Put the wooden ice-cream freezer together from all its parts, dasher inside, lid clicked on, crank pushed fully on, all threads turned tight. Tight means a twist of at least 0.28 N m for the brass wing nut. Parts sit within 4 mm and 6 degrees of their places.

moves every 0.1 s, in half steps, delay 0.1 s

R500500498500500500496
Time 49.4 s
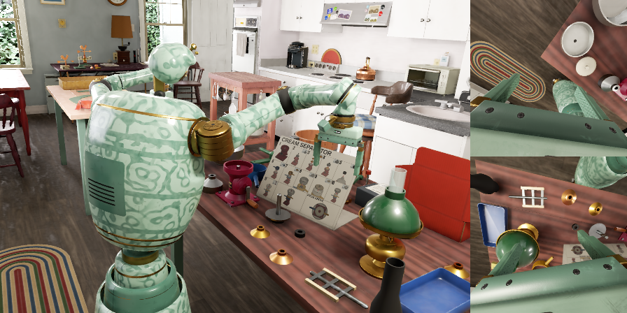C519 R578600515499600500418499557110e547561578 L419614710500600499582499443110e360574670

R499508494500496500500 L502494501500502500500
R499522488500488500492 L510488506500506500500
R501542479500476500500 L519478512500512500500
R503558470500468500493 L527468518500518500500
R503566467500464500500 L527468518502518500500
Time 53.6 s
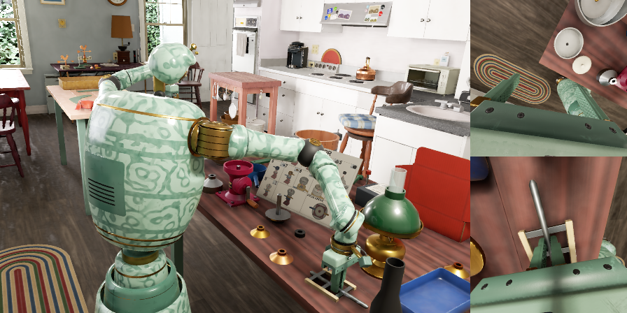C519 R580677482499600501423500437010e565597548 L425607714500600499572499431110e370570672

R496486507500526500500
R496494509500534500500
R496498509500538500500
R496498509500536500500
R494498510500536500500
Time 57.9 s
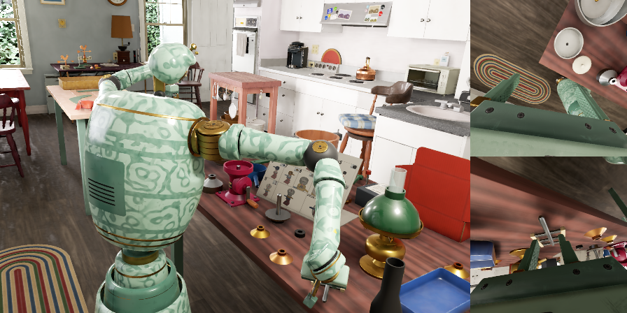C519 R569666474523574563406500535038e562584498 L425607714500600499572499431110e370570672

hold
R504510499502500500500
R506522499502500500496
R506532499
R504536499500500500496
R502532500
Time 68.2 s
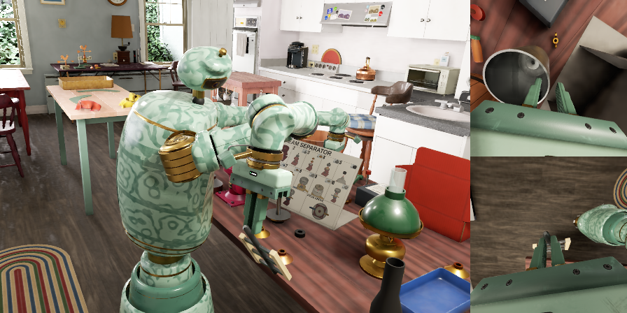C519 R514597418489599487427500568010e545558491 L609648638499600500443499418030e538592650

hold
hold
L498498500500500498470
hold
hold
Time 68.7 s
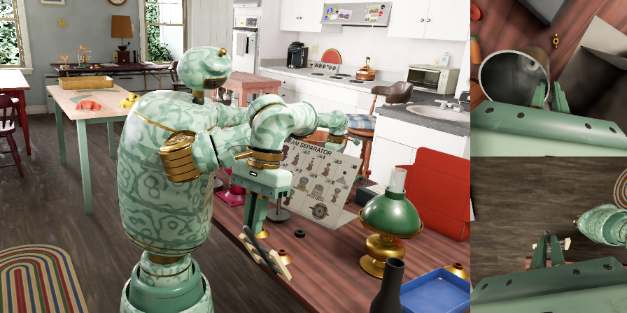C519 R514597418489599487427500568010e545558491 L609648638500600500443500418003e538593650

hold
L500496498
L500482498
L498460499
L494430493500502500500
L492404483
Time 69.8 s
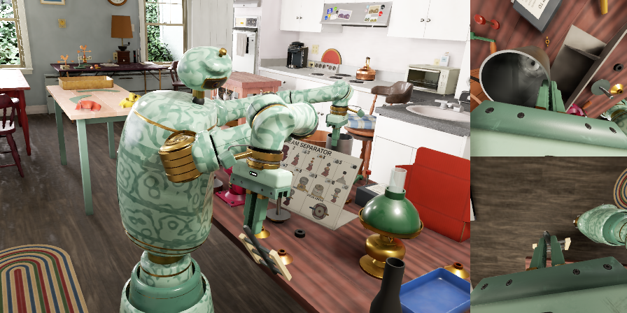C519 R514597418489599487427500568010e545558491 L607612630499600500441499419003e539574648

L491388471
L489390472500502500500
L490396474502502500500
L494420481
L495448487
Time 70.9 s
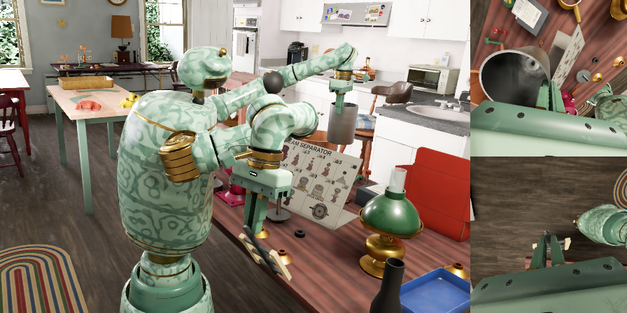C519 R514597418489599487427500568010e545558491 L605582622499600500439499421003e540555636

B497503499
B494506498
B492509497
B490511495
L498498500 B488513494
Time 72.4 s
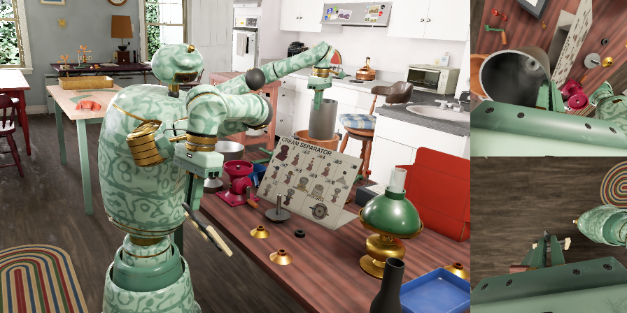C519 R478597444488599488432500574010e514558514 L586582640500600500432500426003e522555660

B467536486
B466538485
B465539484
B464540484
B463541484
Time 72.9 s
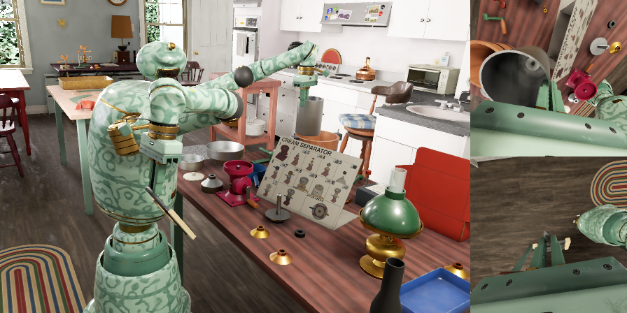C519 R454597464487599489437500577010e495558532 L573582653500600500428500431003e510555677

B462542483
B461544483
B460544483
B460544482
B459545482
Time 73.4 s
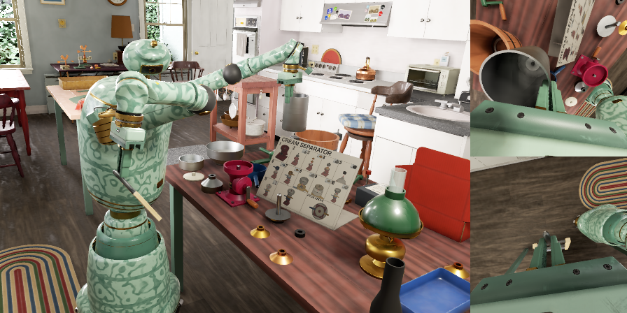C519 R428597488486599490442500581010e473558553 L559582670500600500424500435003e498555697

B459546482
B458547482
B459545482
B459546482
L498496499500500500500 B460545482
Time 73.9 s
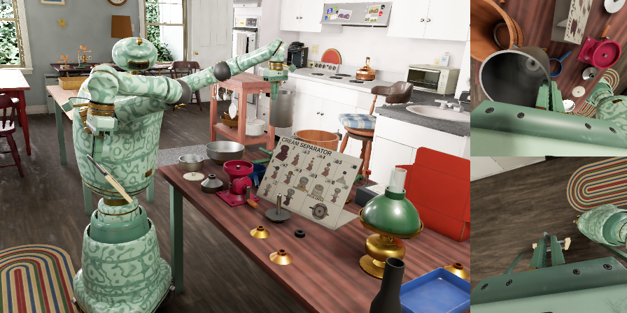C519 R403597515486599491448500585010e452558577 L546582688500600500420500441003e487555719

B459546482
B459545482
B460544482
B461544483
B462543483
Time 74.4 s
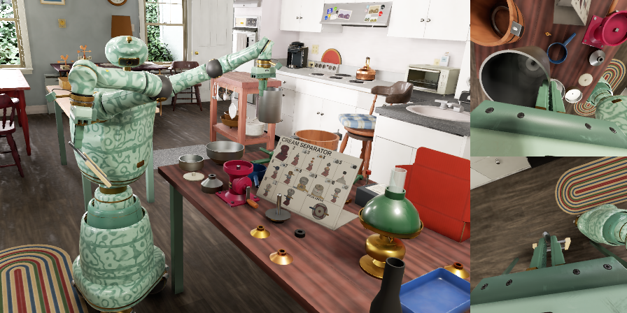C519 R380597544485599492453500589010e434558602 L534582705500600500416500446003e478555741

B463542483
B464540484
B464539485
B465538485
B467536485
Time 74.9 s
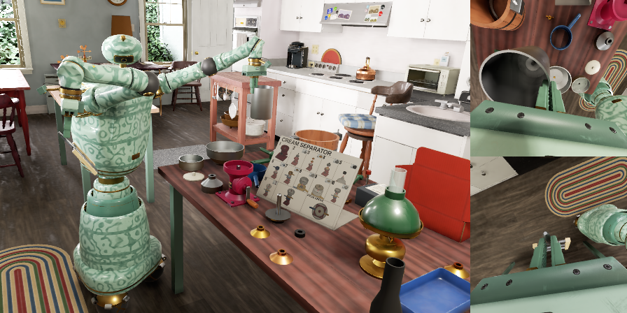C519 R361597570485599493459500591010e418558625 L525582723499600500413499451003e471555761

B468535486
B470533487
B472532488
B473530488
B475528489
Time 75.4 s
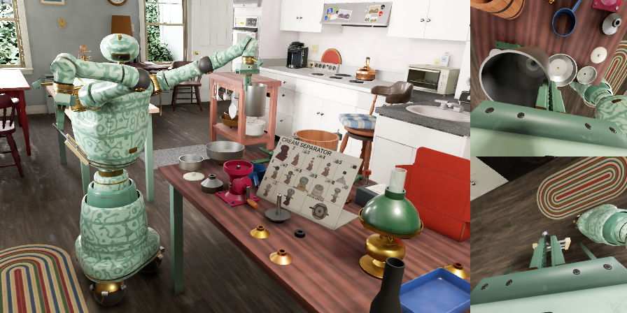C519 R347597593484599494463500593010e407558645 L518582737499600500410499456003e466555778

B477525490
B479523491
B481521491
B483519492
B485516494
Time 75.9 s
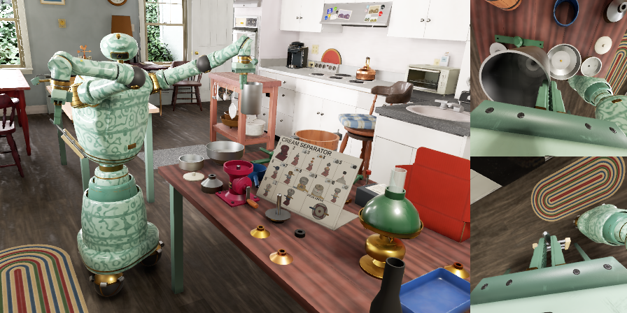C519 R338597609484599494467500594010e399558659 L514582747499600500409499459003e463555790

B487514495
B489512495
B491509496
B494507497
B496504498
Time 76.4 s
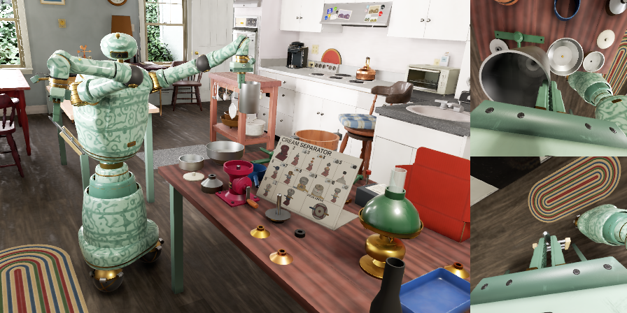C519 R334597617484599494468500595010e396558666 L512582752499600500408499460003e462555795

hold
B501503499
B503508496
B506515492
B508521488
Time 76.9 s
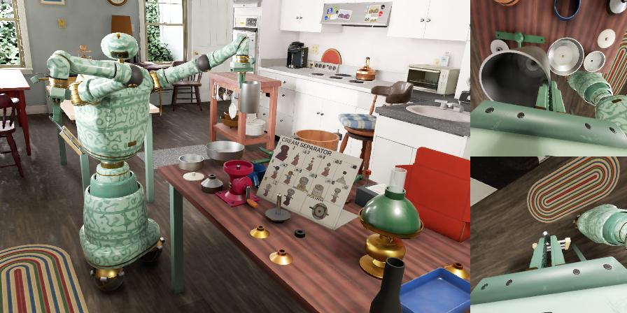C519 R334597619484599495470500595010e397558668 L514582752500600500408500462003e465555796

B511527484
B513533481
B515538478
B517542476
B519547473
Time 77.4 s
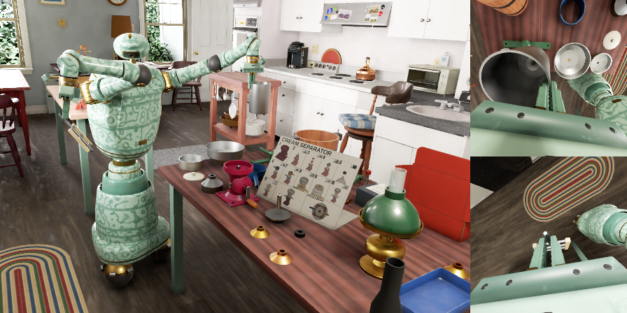C519 R339597632484599496477500597010e406558675 L529582751500600500405500469003e483555799

B520551470
B522554468
B523556467
B524559466
B525561465
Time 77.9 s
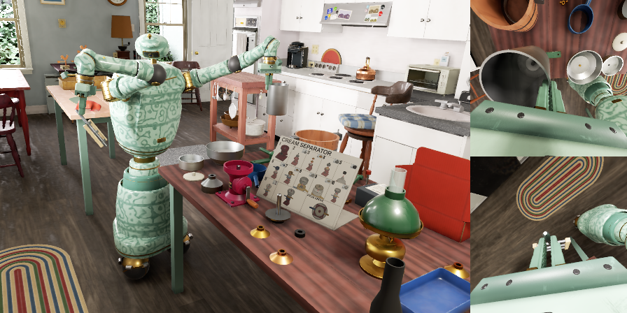C519 R350597652483599498489500599010e421558687 L552582747500600500402500480003e512555800

B526562465
B526562464
B525561464
B524559466
B523557467
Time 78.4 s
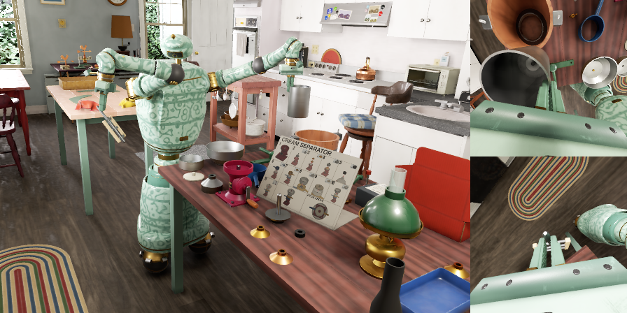C519 R364597672483599500502500600010e439558697 L578582739499600500400499493003e545555797

B522554468
B521552469
B520548472
B518545474
B516540477
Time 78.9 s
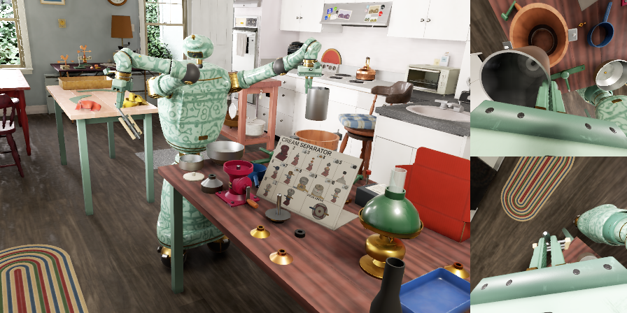C519 R378597687483599502513500599010e455558704 L598582730499600500400499505003e571555791

B514535480
B511529484
B509523487
B507517490
B504511493
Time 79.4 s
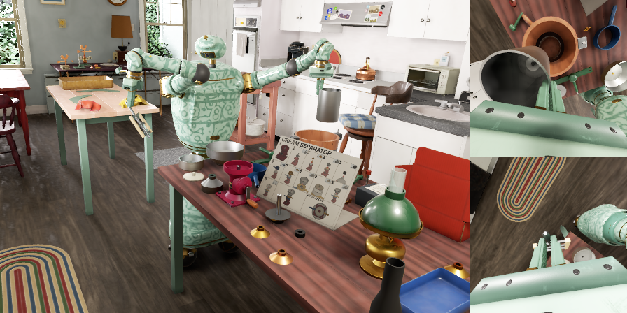C519 R386597694483599503519500598010e464558706 L608582725499600500401499511003e585555787

hold
L497496503
hold
hold
hold
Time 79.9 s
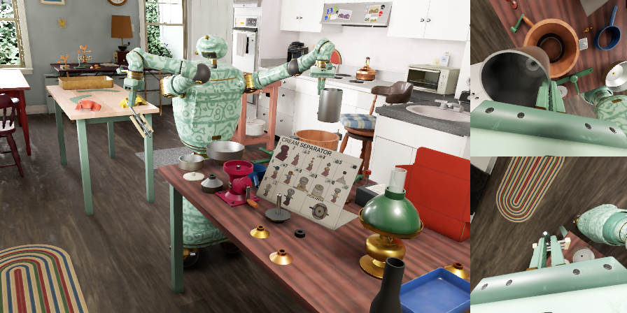C519 R387597695483599503519500598010e465558707 L608582724500600500401500511003e586555787

hold
hold
L491504498
L482512492500502500500
L465524483
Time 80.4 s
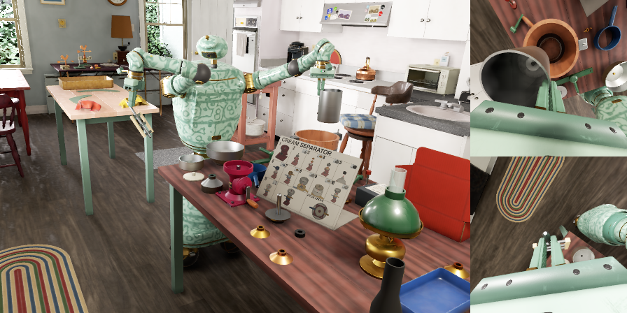C519 R387597695483599503519500598010e465558707 L607584723499600500401499511003e587556787

L451534476500504498500
L447540475500506498500
L449538477
L461528482500502500500
L475516487500502500500
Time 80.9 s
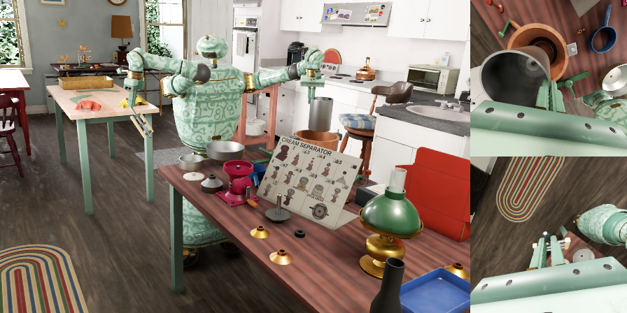C519 R387597695483599503519500598010e465558707 L594594717500600500401500515003e588561785

L487506495
hold
hold
hold
hold
L500514502
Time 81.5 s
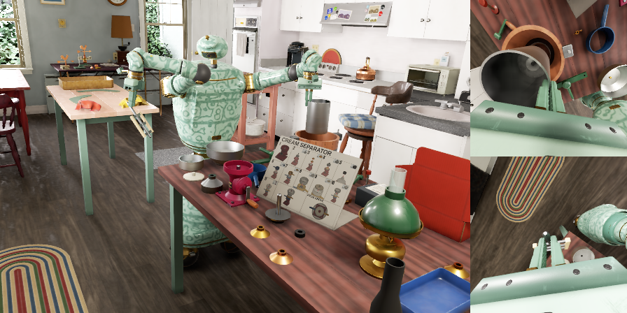C519 R387597695483599503519500598010e465558707 L593595716500600500401500515003e587562785

L500534502
L502564501
L504586501
L502600501
L502606501498500500500
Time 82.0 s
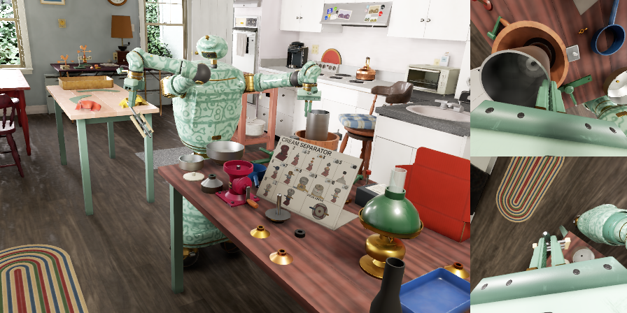C519 R387597695483599503519500598010e465558707 L593614716500600500401500515003e592573787

L502606501
L500604502
L498584500
L499566502
L500548502500500500500
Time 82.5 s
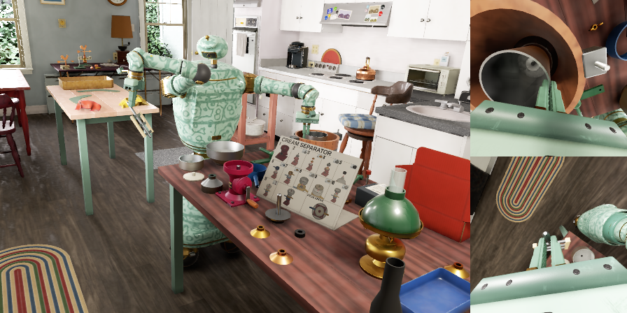C519 R387597695483599503519500598010e465558707 L594639716500600499401500515003e594588789

L500534502500500500523
L498518500
hold
hold
hold
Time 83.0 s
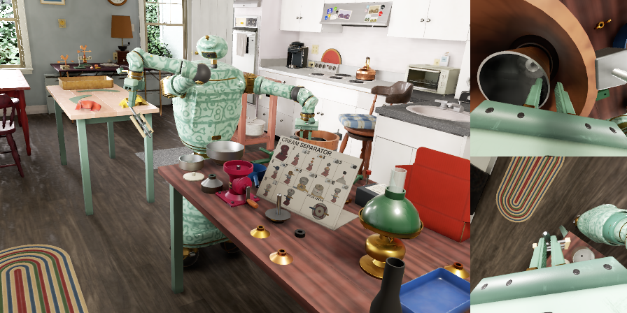C519 R387597695483599503519500598010e465558707 L593644717500600499401500515026e594591789

hold
hold
L500482502
L500458502
L498428500500498500500
L492406502500496500500
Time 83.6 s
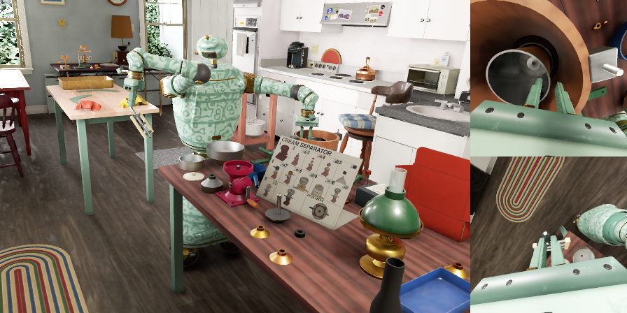C519 R387597695483599503519500598010e465558707 L594636716500600499401500515026e594586789

L471404507500492500500
L445418511500490500500
L419462513500490500500
L400506513502490500500
L394534514502490500500
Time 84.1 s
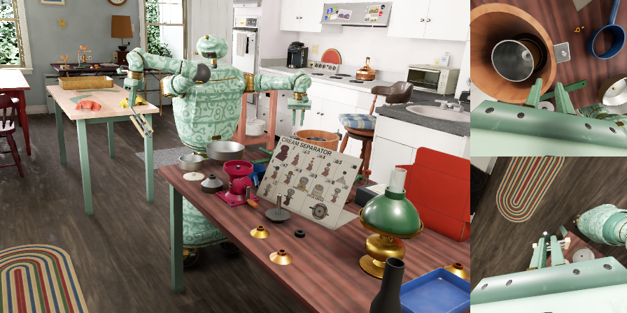C519 R387597695483599503519500598010e465558707 L577621719500600499400500506026e593576789

L396544514500492500500e492520483
L394550514500492502500
L396550514500492502500
L401550515500492502500
L409546513500494500500
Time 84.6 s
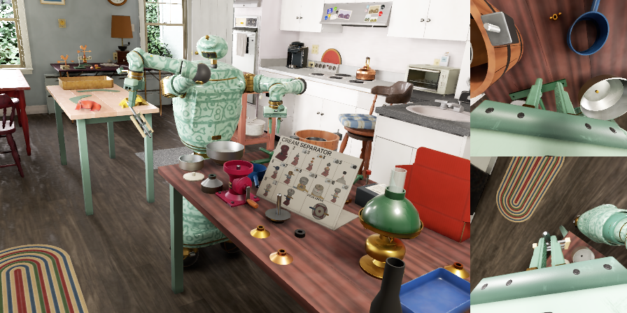C519 R387597695483599503519500598010e465558707 L549634722500600500400500498026e590580782

L428534510498496500500
L452520507499496502500
L479508505500498502500
L494502501
hold
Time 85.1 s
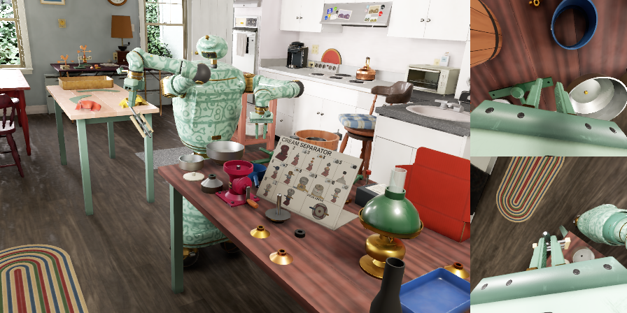C519 R387597695483599503519500598010e465558707 L538639724500600500400500496026e586582778

hold
B500501501
B499506507
B496516517
B494527529
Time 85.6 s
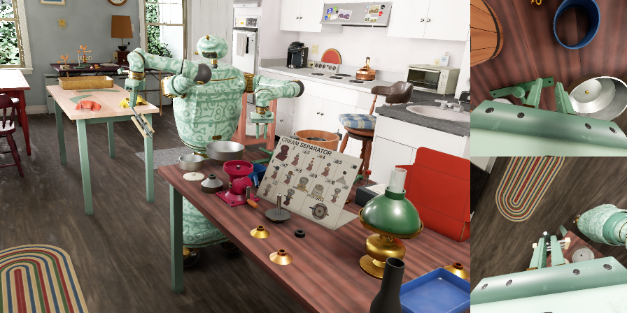C519 R391598695484599503517500599010e470558709 L542639727500600500400500494026e589582782

B491538540
B489545549
B487549553
B487551555
B487551554
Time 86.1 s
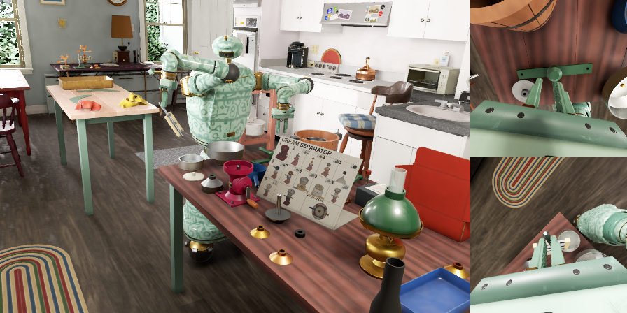C519 R432597703483599500499500600010e506558730 L575639762500600500403500476026e611582824

B488547551
B490541545
L496498501 B493532535
B495522523
B498510511
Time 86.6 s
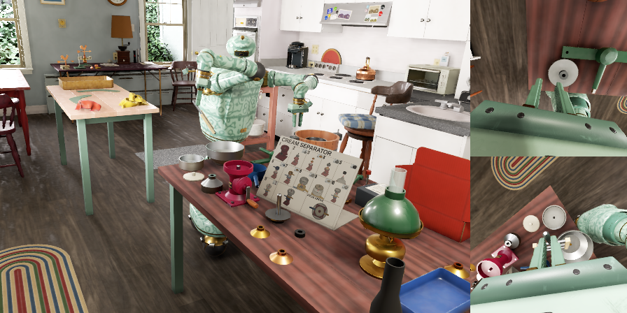C519 R464597715483598497484500599010e533558753 L596639794500600499408500462026e622582861

hold
hold
hold
hold
hold
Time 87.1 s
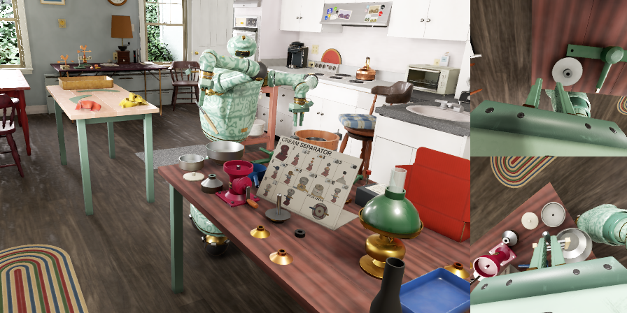C519 R464597715483599497484500599010e534558753 L596639795500600500408500461026e622582862

hold
R512496491500496502500 L489514498500498500504
R532490480499490504500 L478532495500496500517
R557484464497482507500 L463556490500494500500
R577480449497474507500 L450576487500492500512
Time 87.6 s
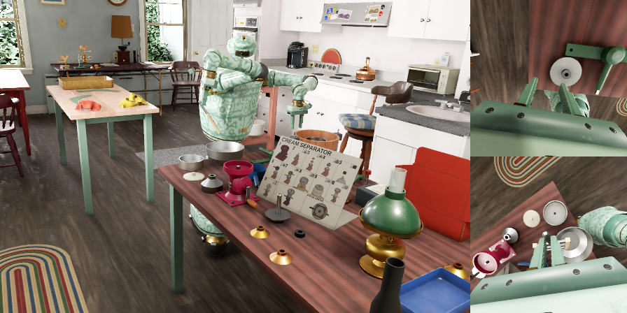C519 R471596710480598495476500597010e537560757 L592646794500600500409500459043e621586859

R587478443498472509500 L441586485500492500500
R593478440496470509500 L442584487500492500505
R595478439494470508500 L457562490498494500500
R594476437494470508500 L470540495498496500500
R594476437494470510500 L485520497
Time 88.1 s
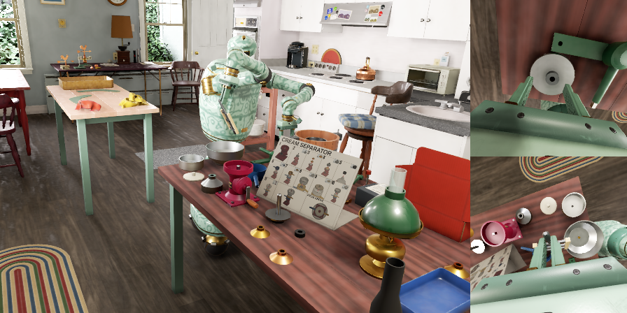C519 R496590694474596486451500587010e541564762 L579665790500600500412500453060e616597851

R595476439494470508500
R595476441492468508500
R596476445492468508500e494494493
R603474456492466508500e497494497 Le500506502
R606472471489464507500e501494504
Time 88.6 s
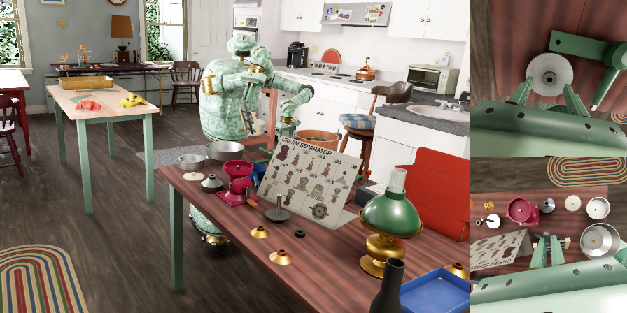C519 R523584680472592472428499569010e540564760 L579665790500600500412500453060e616598851

R610474489489464507500e507500511
R610470505489464507500e509498522
R608472524489466505500e515498538
R603470538489468505500e517514537
R596472552489468505500e519544522
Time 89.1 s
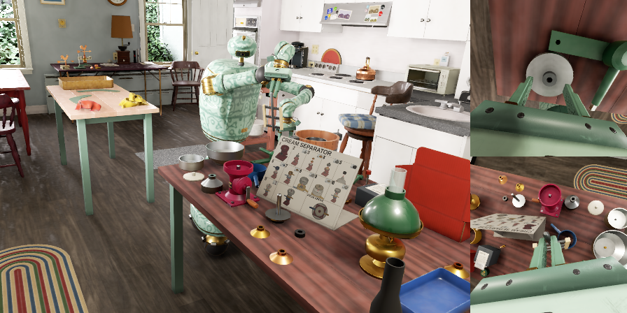C519 R552577683479587456410500544010e543565767 L579665790500600500412500453060e616599851

R591476557491470504500e515554511
R594480558490470502500e511546504
R596480562490470502500e506536507
R594478562490470502500e504516509
R592480563490468502500e504506507
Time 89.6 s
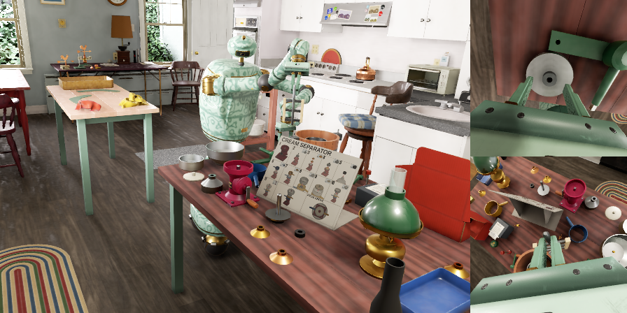C519 R577572699490582443401500517010e546575769 L579665790500600500412500453060e616599851

R592490561488466501500e504516509
R589506557487464499500e506530509
R577528548487464499500e505556505
R562550537487464499500e501580498
R547572526487464497500e491604486
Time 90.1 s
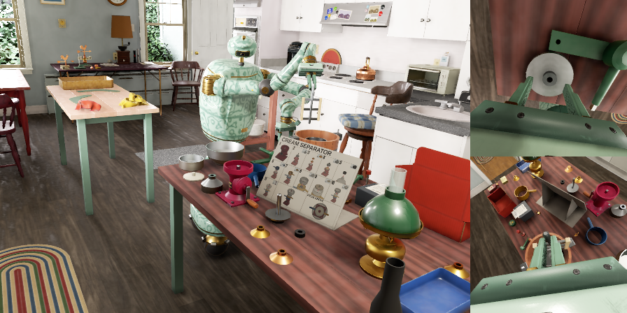C519 R599576713510575434401501485010e547586771 L579665790500600500412500453060e616599851

R531584518489466496500e478614474
R516576509491474498500e473594471
R507554503494482499500e474562475
R500526502e484530483
hold
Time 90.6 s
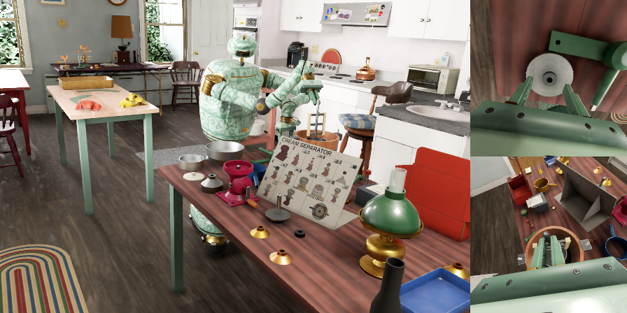C519 R604593715526569433406501465010e542606765 L579665790500600500412500453060e616599851

R498500500
hold
hold
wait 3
R498496500
hold
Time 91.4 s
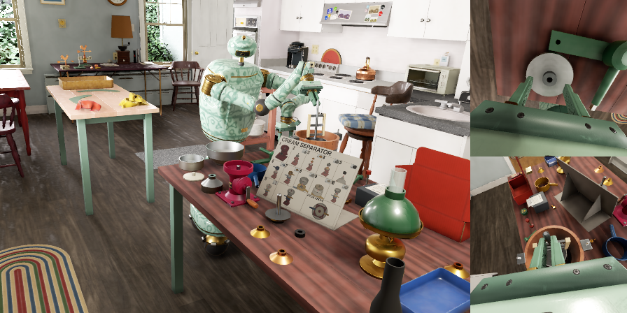C519 R604593715526569433406501465010e542607765 L579665790500600500412500453060e616599851

hold
hold
R505510505504500501500
R510522508507500503500e499496494
R510528508507500503500e493502485
R505534503e494512491
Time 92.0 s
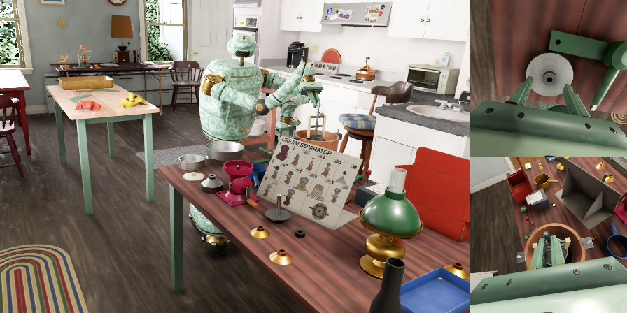C519 R605596716524572435406500465010e541606764 L579665790500600500412500453060e616599851

R502540501502498501500e492526502
R500548502e489534507
R499566502e484548510
R499582502e481558515
R499588502e479558515
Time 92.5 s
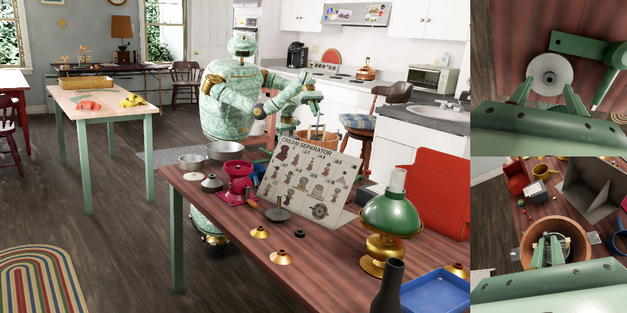C519 R606611717524573436406500465010e537617766 L579665790500600500412500453060e616599851

R500584502502500500500e479548515
R501566498504500501500e486528509
R502548491507500503500e494512501
R504536489509500502500e499502496
R502526491509500502524
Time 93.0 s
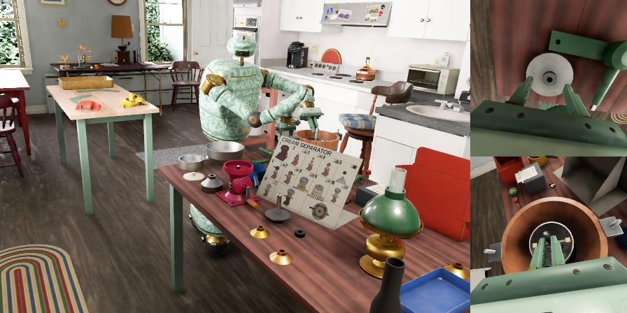C519 R606629715523576439406500465010e534624767 L579665790500600500412500453060e616599851

R501514496
hold
hold
hold
hold
L496510501
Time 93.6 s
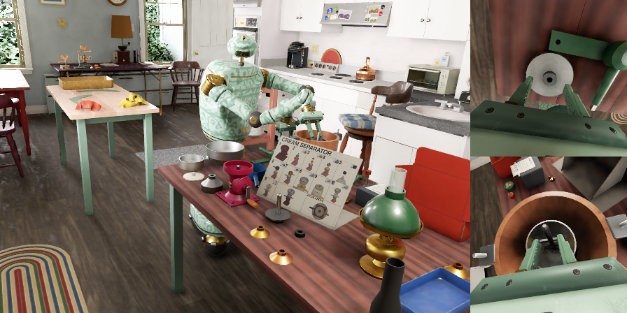C519 R607632714523578441406501465034e534624767 L579665790500600500412500453060e616599851

L494522501498504500495
L494532501
L498536500500504502495
L498534500
R498498500 L498524500
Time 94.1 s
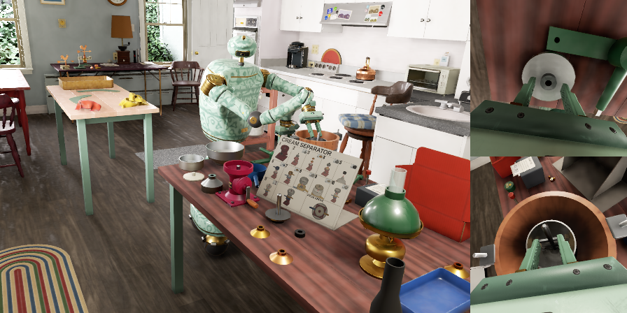C519 R607632714523578441406501465034e534624767 L578673790499600500411499455050e615605851

L498514500
hold
hold
hold
L500498502498500500460
L500498502500500500460
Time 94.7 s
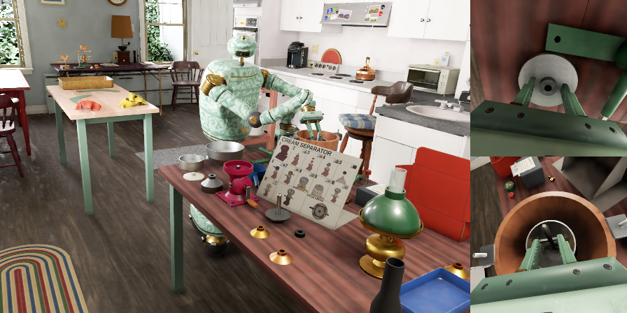C519 R607632714523578441406501465034e534624767 L578676790499600500411499455050e615606852

L500498500500500498460
L500500500500500498490
R499490502 L498492500500500500490
R497476507 L500480500500500500490
R495452513 L500456500
